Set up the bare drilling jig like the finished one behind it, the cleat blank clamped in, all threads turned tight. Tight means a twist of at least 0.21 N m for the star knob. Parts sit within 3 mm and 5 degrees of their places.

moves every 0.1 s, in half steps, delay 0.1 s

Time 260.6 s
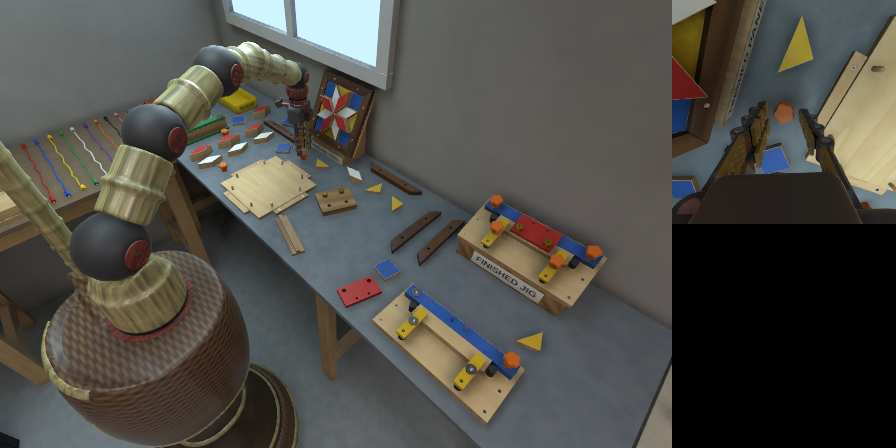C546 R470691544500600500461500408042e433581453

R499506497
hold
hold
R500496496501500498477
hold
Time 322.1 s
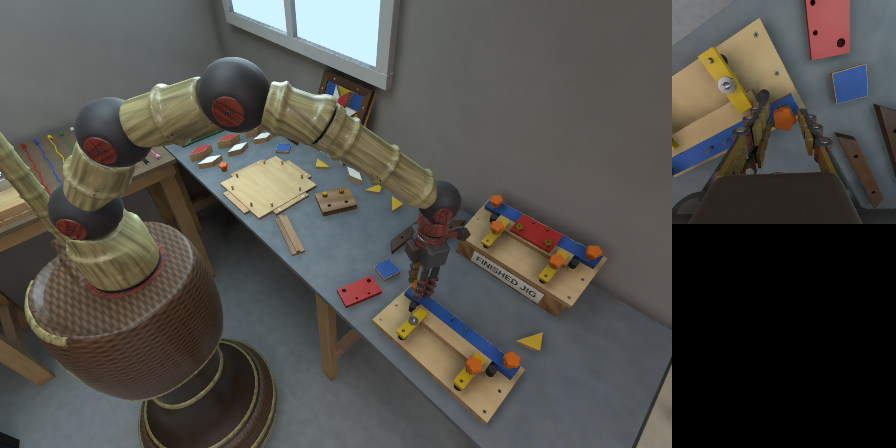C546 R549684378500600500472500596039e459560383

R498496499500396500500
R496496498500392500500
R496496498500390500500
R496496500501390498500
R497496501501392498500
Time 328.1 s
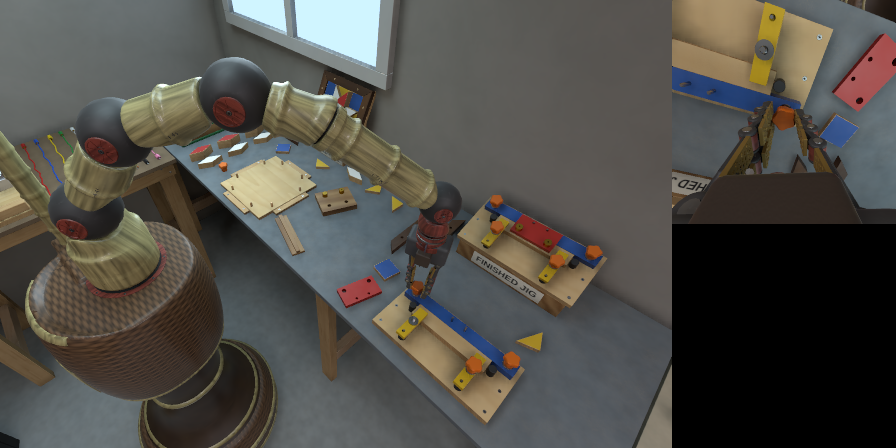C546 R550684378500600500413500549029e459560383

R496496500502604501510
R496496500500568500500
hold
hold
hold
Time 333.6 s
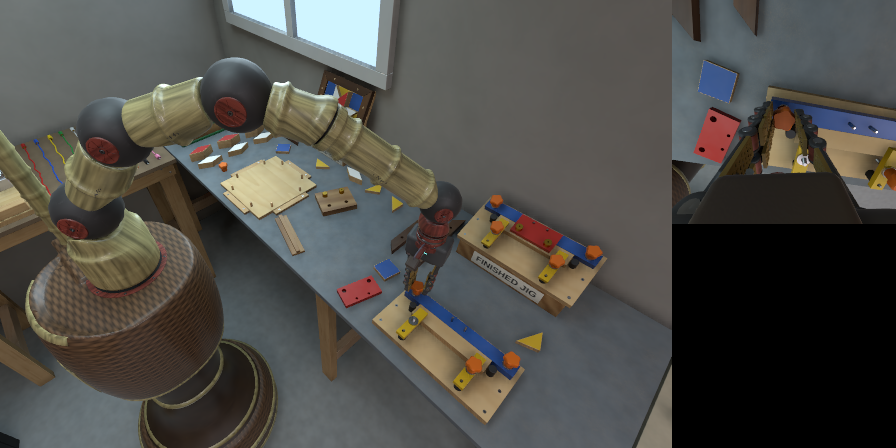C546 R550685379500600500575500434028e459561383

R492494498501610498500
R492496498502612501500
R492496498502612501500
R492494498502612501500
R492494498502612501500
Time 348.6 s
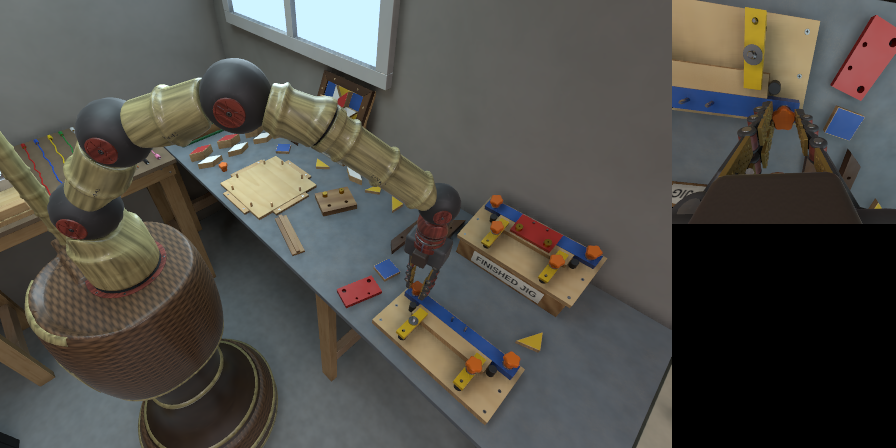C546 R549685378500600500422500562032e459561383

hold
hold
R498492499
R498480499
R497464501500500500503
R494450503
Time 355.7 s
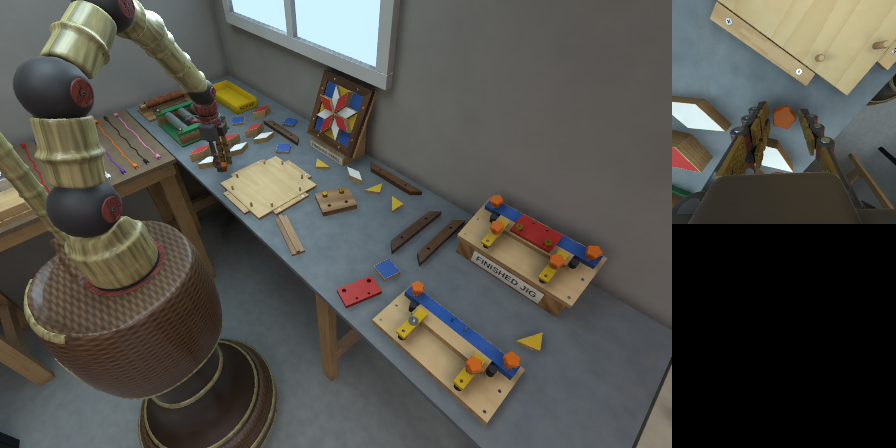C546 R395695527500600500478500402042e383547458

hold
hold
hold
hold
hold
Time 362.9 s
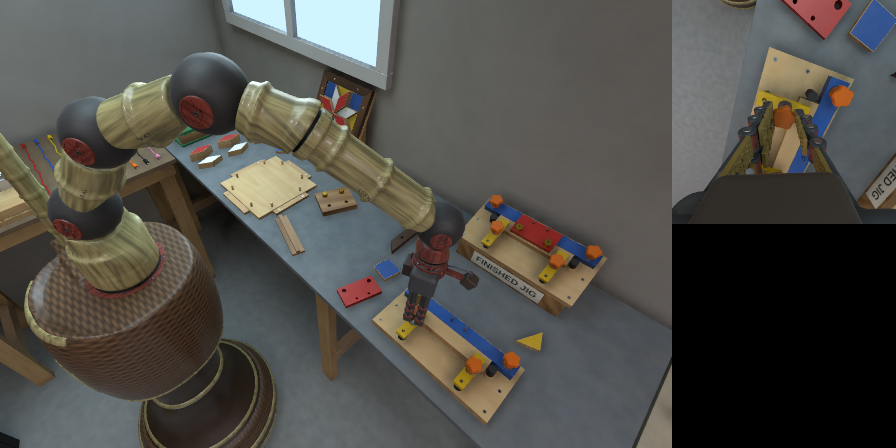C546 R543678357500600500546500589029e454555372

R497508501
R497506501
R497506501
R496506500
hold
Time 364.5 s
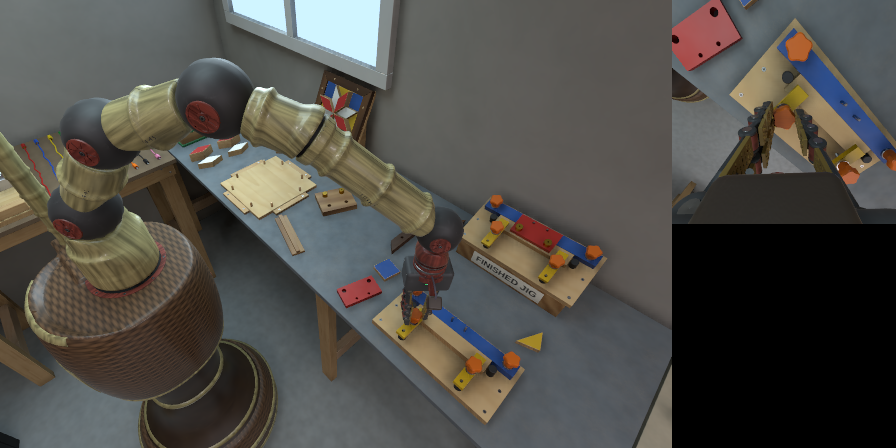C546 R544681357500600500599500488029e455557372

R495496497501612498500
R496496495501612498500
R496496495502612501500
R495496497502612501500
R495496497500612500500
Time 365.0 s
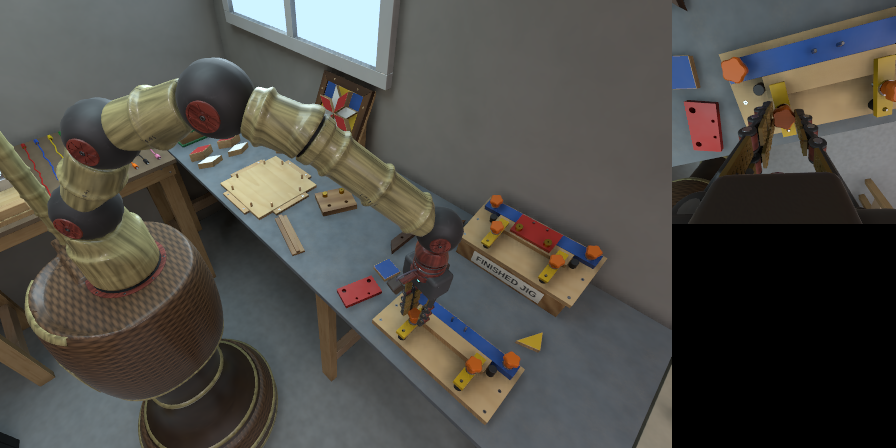C546 R544681357500600500542500409029e455557372

R495496497502612501500
R495496497503612499500
R495496497501612498500
R495496497502610501500
R495496497502610501500
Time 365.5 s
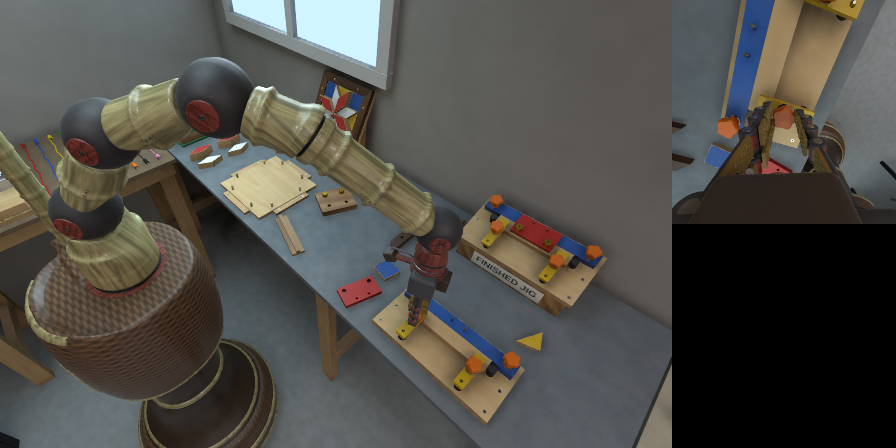C546 R544681357500600499453499411029e455557372

R495496497501612498500
R495496497501612498500
R495496497501612498500
R495496497501612498500
R494496499501612498500
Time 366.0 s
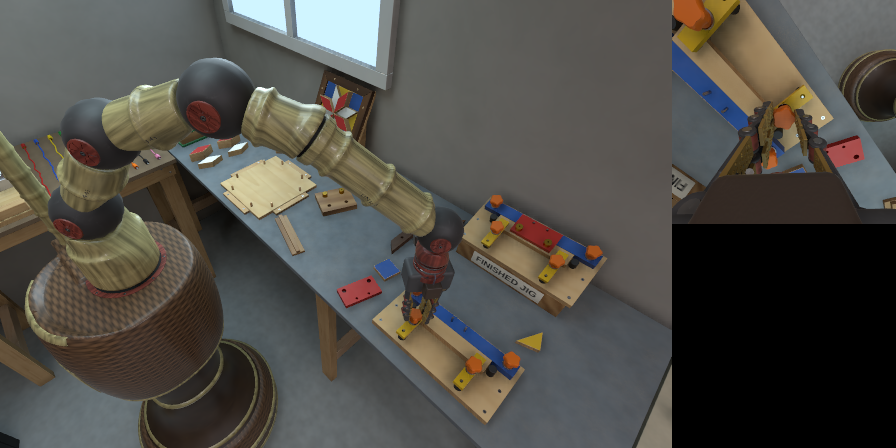C546 R544681357499600500400499502029e455557372

R494496499501612498500
R494496499501612498500
R495496497500612500500
R496496498500612500500
R496496498500604500510
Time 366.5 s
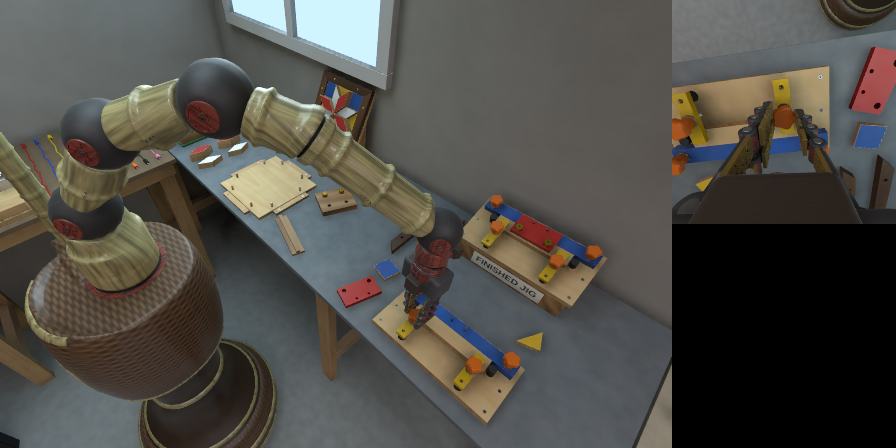C546 R544681357500600500449500586029e455557372

R496496498500566500500
hold
hold
hold
hold
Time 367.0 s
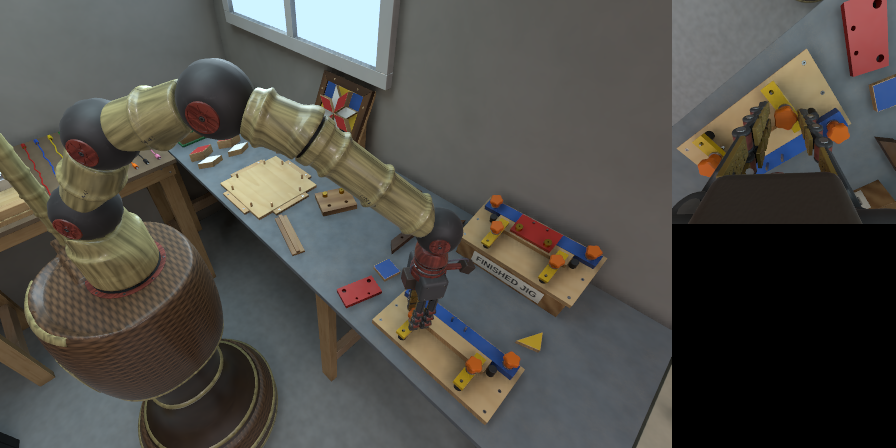C546 R544681357500600500486500599039e455557372

R496496503500494500500
R497496501500456500500
R496496500500416500500
R496496498500396500500
R497496501500392500500
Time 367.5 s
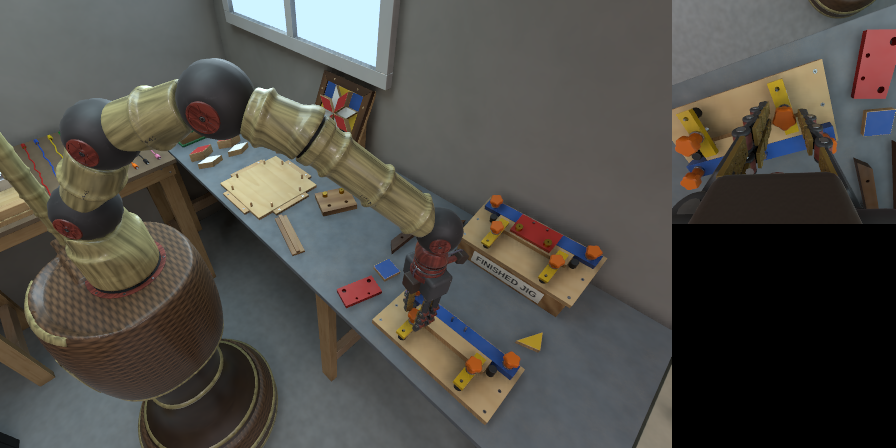C546 R544681357500600500456500590039e455557372

R497496501500392500500
R497496501500392500500
R496496498500392500500
R496496498500390500500
R497496501499390497500
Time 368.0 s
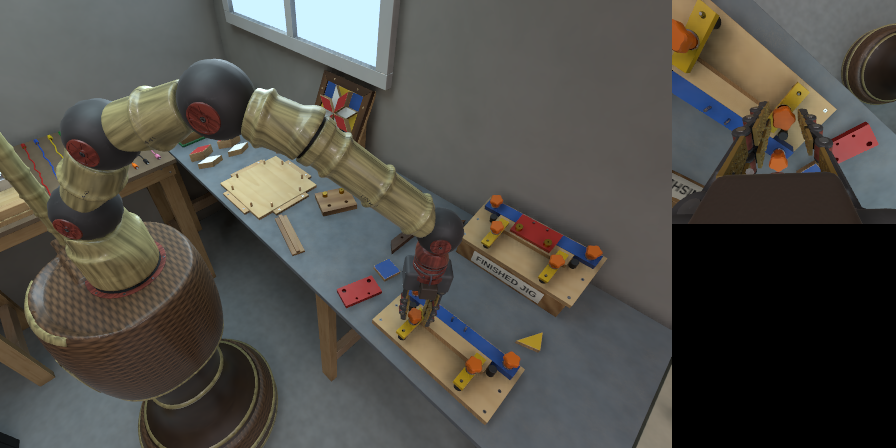C546 R543682357499600500400499502039e455557372

R497494501499392497500
R497494501500392500500
R496496498499392502500
R496498498500392500500
R497496501498392499500
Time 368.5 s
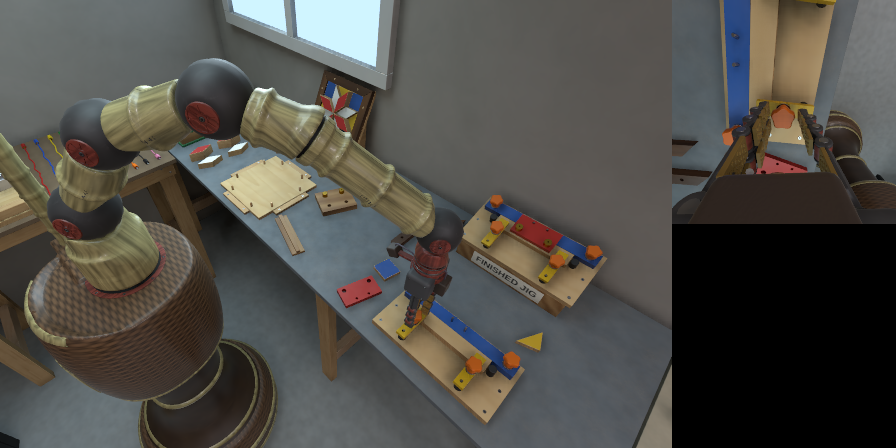C546 R543681357499600500444500417039e455557372

R497496501498390499500
R497496501500390500500
R496496498500392500500
R498496499498392499500
R497496501498392499500
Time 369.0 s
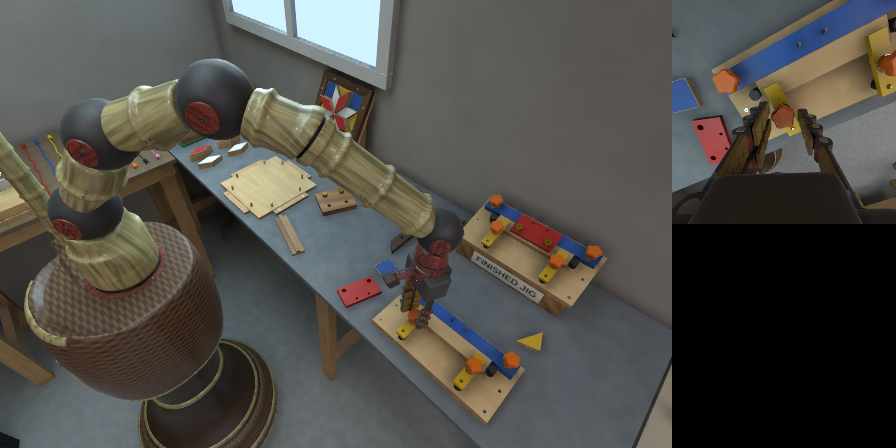C546 R544681357500600500540500408039e455557372

R496496503500392500500
R496496500500392500500
R496496498500390500500
R496496498498390499500
R497496501498392499500
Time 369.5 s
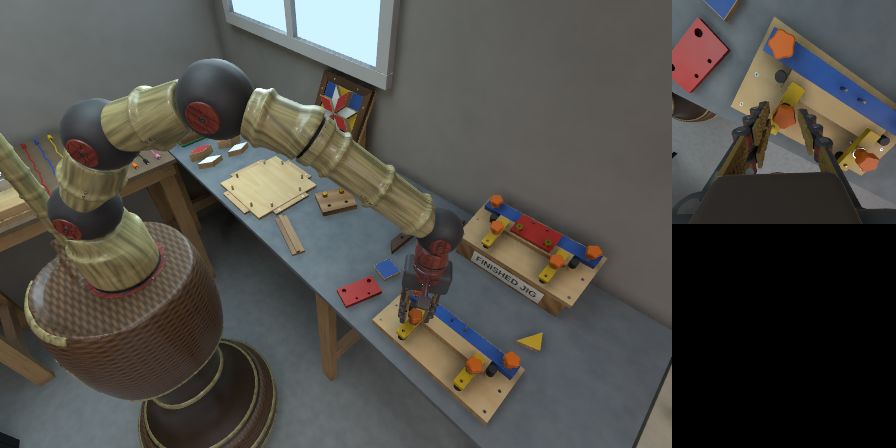C546 R543681357499600500599501484039e455557372

R497496501500392500500
R497496501500392500500
R498496499500392500500
R497496501500398500480
R497496501501430498500
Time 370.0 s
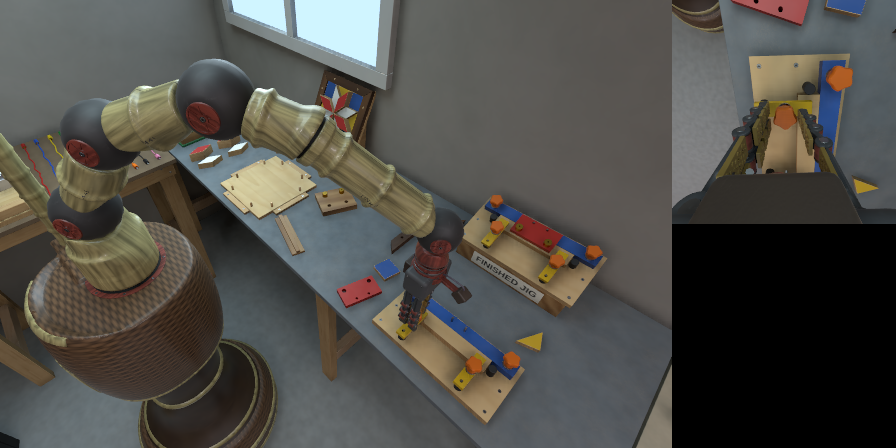C546 R544681357499600500567501574039e455557372

R497496501501466498500
hold
R496496498500498500500
hold
hold
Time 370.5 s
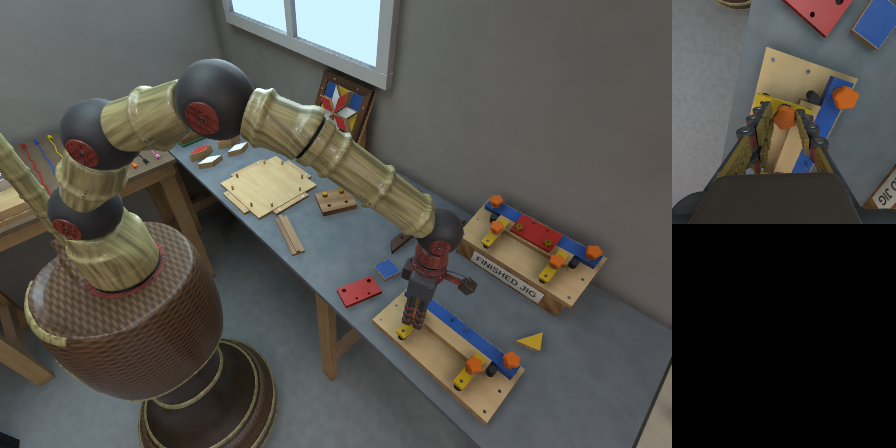C546 R544681357500600501547500588030e455557372

hold
hold
R496496498498544499500
R496496498500590500500
R496496498500610500500
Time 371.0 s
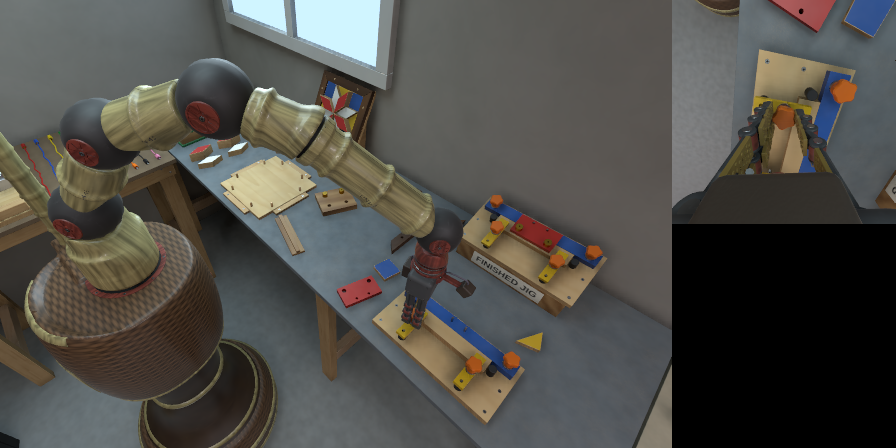C546 R544681357500600500565500576029e455557372

R496496498500610500500
R496496498500610500500
R496496498500612500500
R495496497502612501500
R495496497502612501500
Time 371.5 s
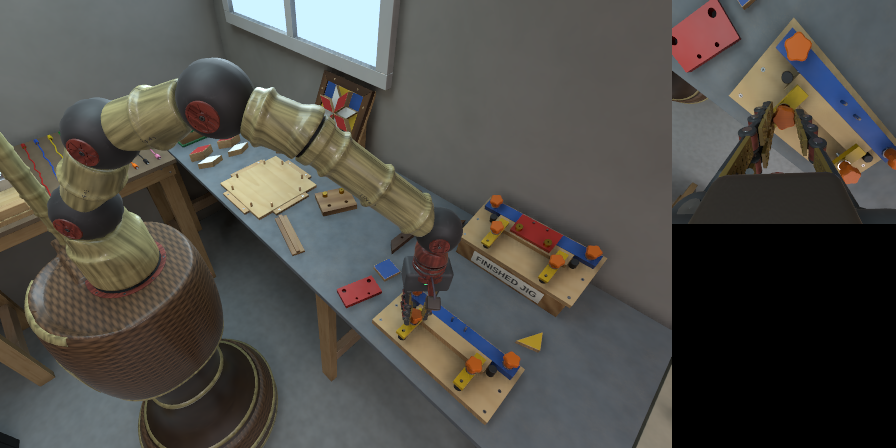C546 R544682357500600500599500486029e455557372

R495496497502612501500
R495496497502612501500
R495496497502612501500
R495496497502612501500
R495496497502610501500
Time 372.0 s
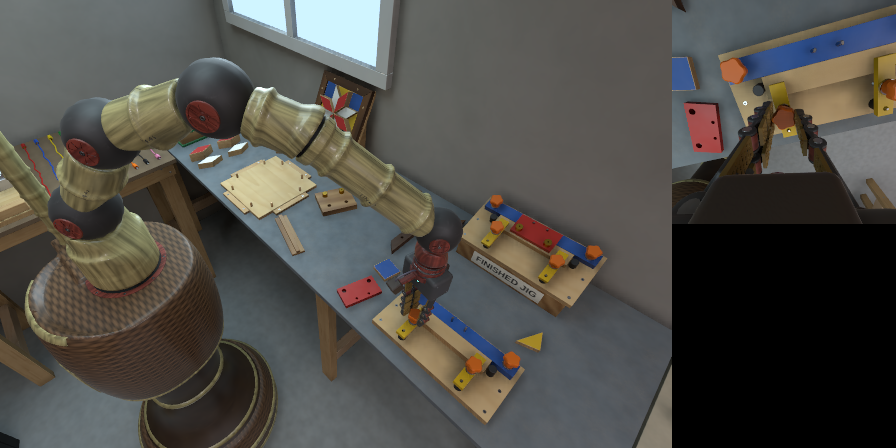C546 R544682357500600500541500409029e455557372

R495496497502610501500
R495496497502612501500
R495496497503612499500
R495496497503612499500
R495496497503612499500
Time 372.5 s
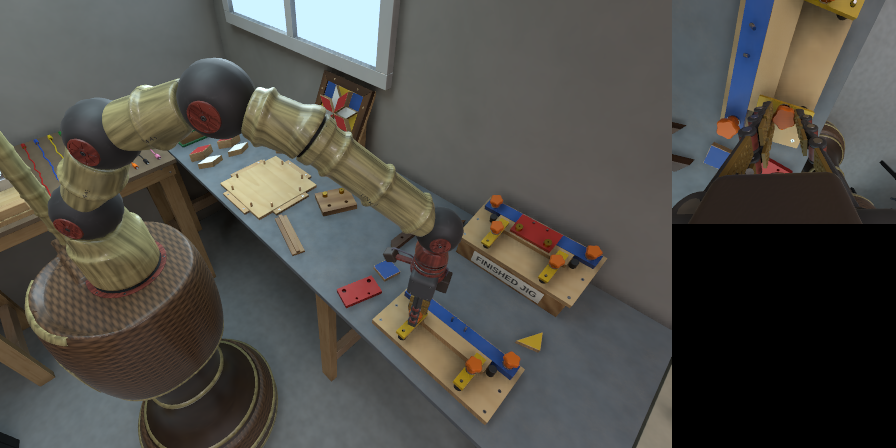C546 R544682357500600499453499412029e455557372

R495496497503612499500
R495496497501612498500
R495496497501612498500
R495496497501612498500
R495496497500612500500
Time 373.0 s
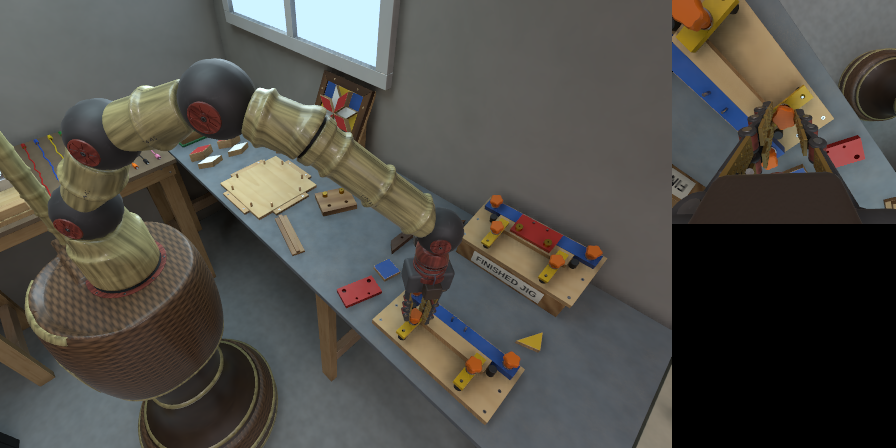C546 R544682357499600500400499503029e455557372

R495496497500612500500
R495496497500610500500
R495496497500610500500
R495496497500612500500
R495496497500604500510
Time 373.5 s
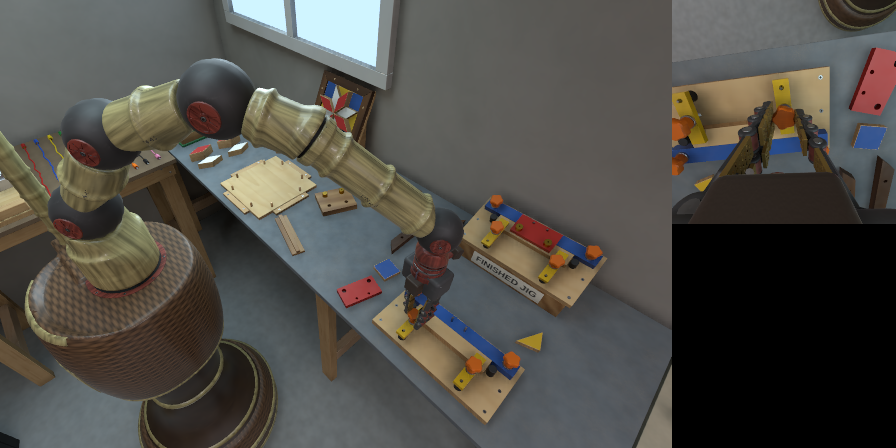C546 R544682357500600500449500586029e455557372

R495496497500566500500
R495496497500526500500
hold
hold
hold
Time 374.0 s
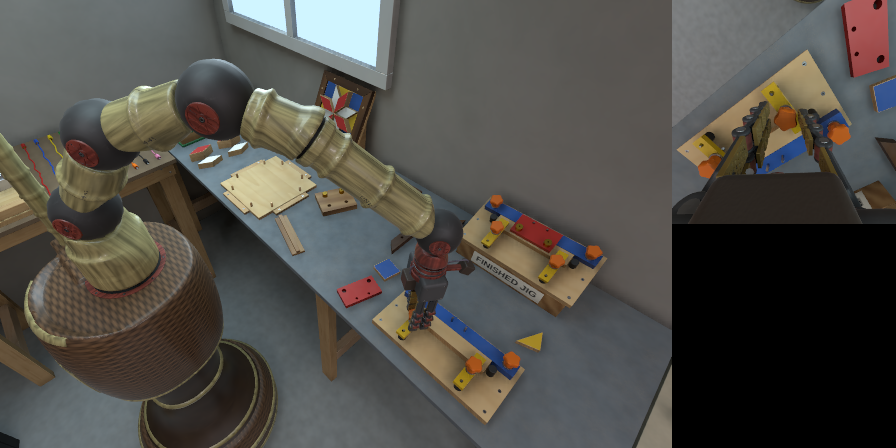C546 R543682356499600500486500599039e455557372

R499496502500494500500
R497496501501456498500
R497496501501416498500
R496494500498396499500
R497496501498392499500
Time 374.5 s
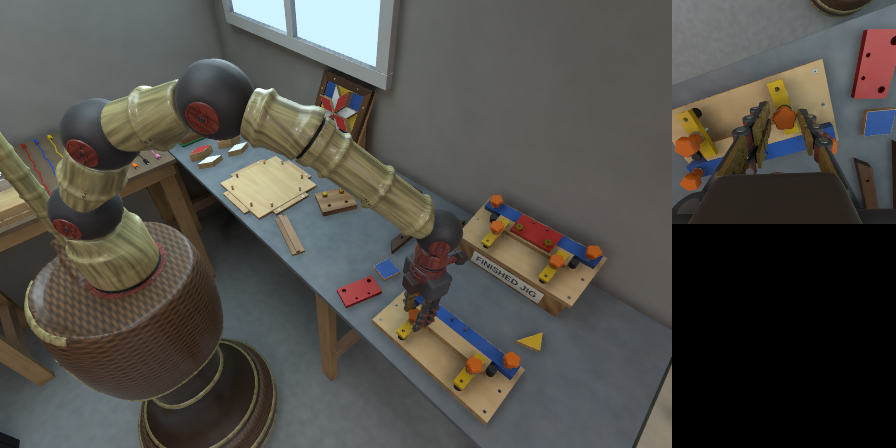C546 R544682357500600500448500585039e455557372

R497496501500390500500
R498496499500392500500
R496496498500392500500
R496496500498392499500
R496496500498392499500
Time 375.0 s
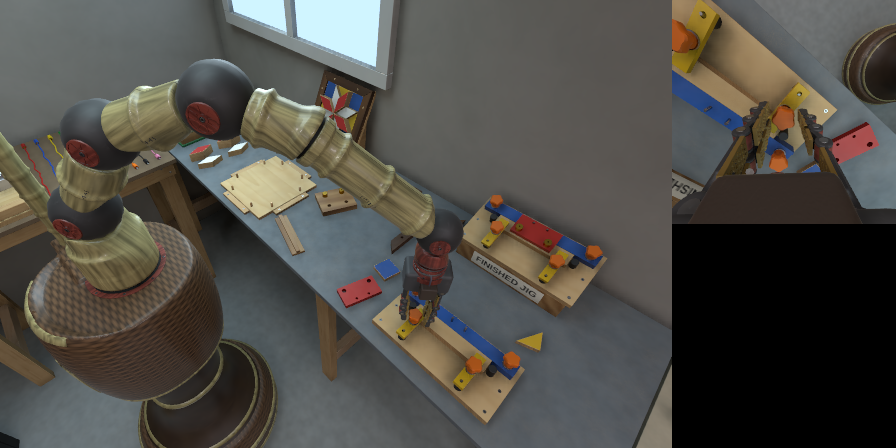C546 R544682357500600500400500502039e455557372

R497496501500390500500
R497496501500390500500
R498496499498392499500
R498496499498392499500
R496496500500392500500
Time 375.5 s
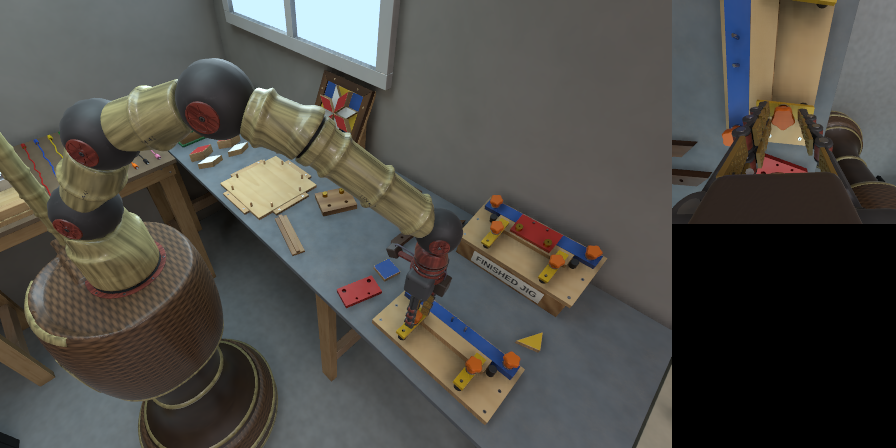C546 R544682357500600500444500417039e455557372

R496496500500392500500
R497496501498392499500
R497496501498390499500
R497496501500390500500
R496496498500392500500
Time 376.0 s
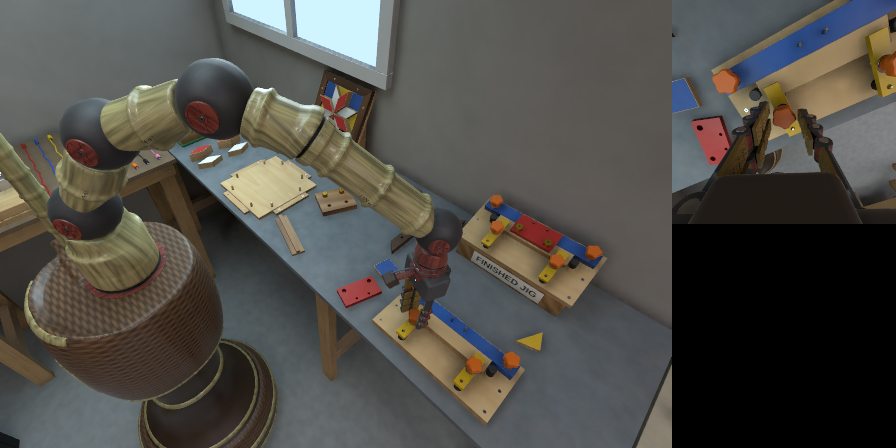C546 R543682357500600500540500408039e455557372

R496496498498392499500
R497496501498392499500
R497496501498392499500
R497496501500392500500
R497496501500392500500
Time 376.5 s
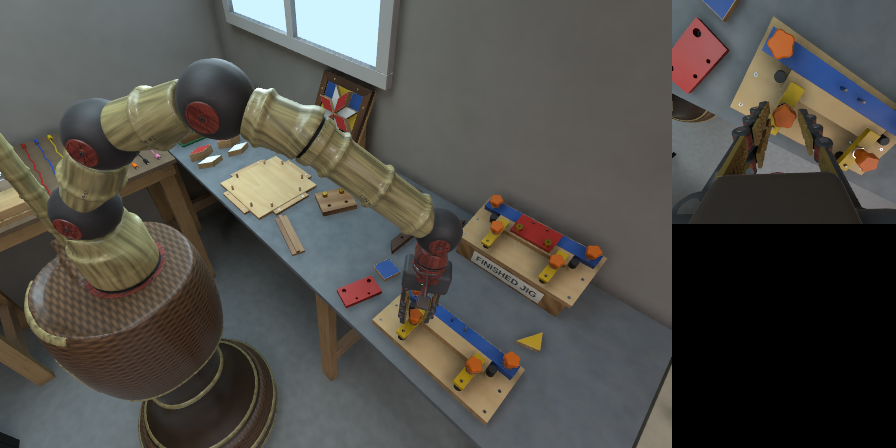C546 R544682357500600500597500474039e455557372

R498496499500392500500
R496496498498390499500
R496496500498390499500
R497496501500398500480
R497496501500430500500
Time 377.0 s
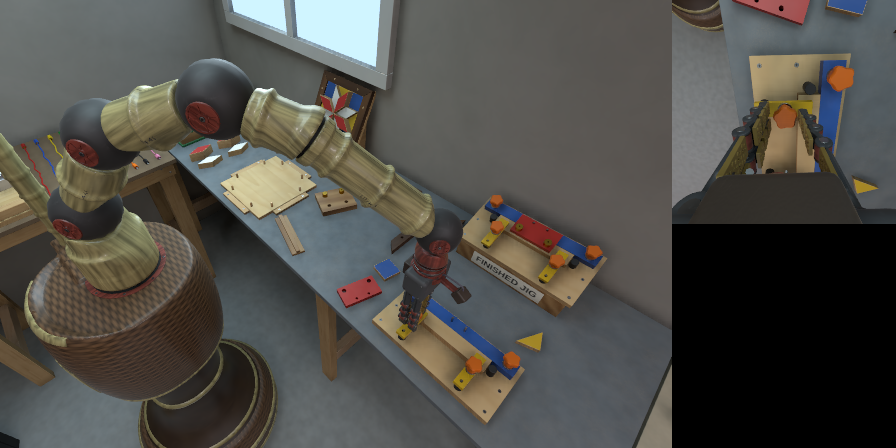C546 R543682357500600500567501574039e455557372

R498496499500466500500
hold
hold
R496496500501500498500
hold
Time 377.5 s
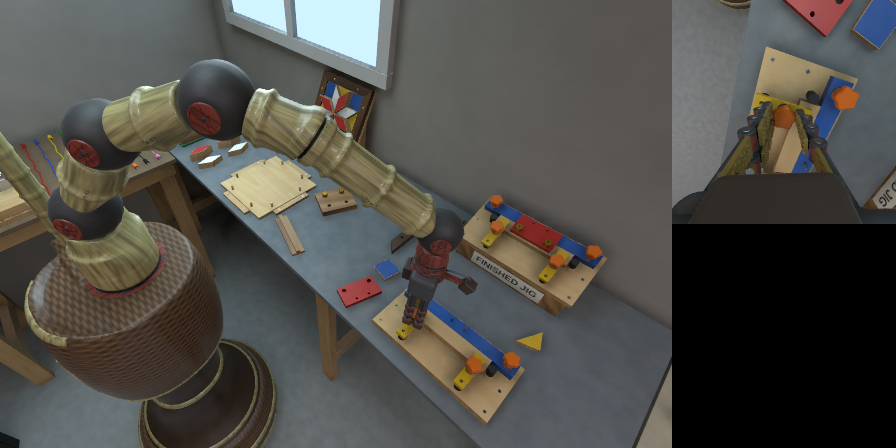C546 R544682357499600500547500588030e456557372

hold
hold
R496496498500546500500
R495496497500590500500
R495496497500608500500
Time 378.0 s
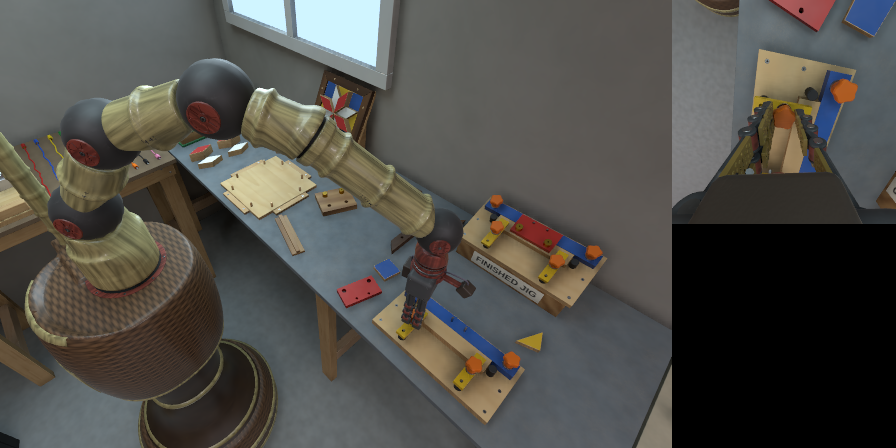C546 R544682357500600500565500576029e455557372

R496496498502610501500
R496496498502612501500
R496496498500612500500
R496496498500612500500
R496496498500612500500
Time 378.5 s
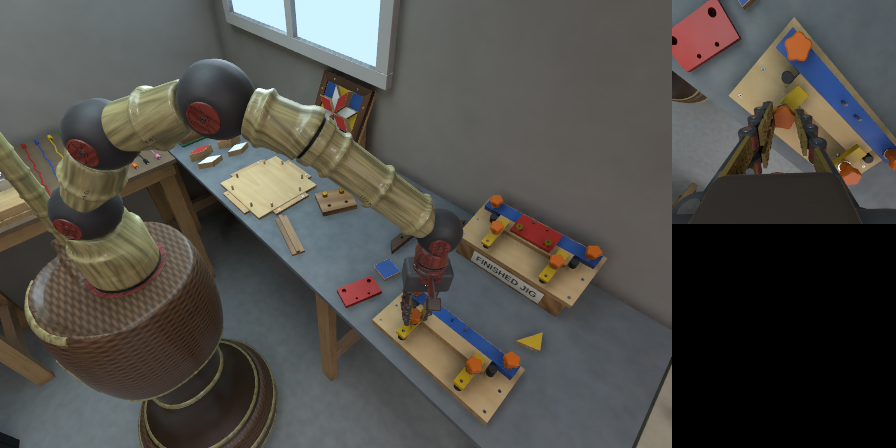C546 R544682357500600500599500486029e455557372

R496496498500612500500
R496496498500612500500
R496496498502612501500
R496496498502612501500
R496496498503612499500
